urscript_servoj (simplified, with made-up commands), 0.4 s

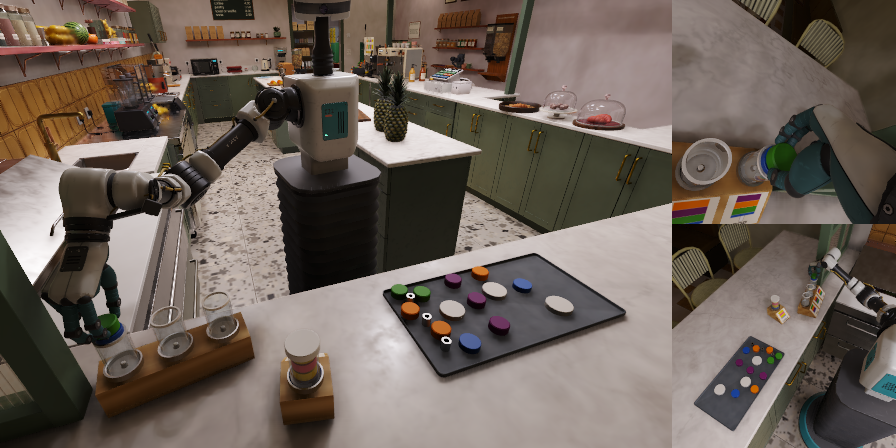R joints 31 57 78 44 -77 11, 495 -627 175, 1 -1 -100, 92 -39 1, 32, tips 15 22 124, 23 67 125, 5 71 125, -10 43 57, -22 42 52. Torso joints 429. Base. Camera 1032 -446 580, -80 36 -48, 42 91 -2
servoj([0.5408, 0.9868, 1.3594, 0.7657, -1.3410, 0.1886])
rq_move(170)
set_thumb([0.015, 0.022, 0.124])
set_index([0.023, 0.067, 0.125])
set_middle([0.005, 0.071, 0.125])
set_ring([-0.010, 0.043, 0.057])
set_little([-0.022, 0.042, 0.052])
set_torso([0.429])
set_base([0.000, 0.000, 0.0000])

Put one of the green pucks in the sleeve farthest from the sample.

servoj([0.5126, 0.9822, 1.3502, 0.7673, -1.3094, 0.1889])
rq_move(209)
set_thumb([0.019, 0.063, 0.108])
set_index([0.021, 0.049, 0.119])
set_middle([0.005, 0.048, 0.116])
set_ring([-0.010, 0.042, 0.056])
set_little([-0.021, 0.042, 0.051])
set_base([0.000, 0.000, -0.0001])
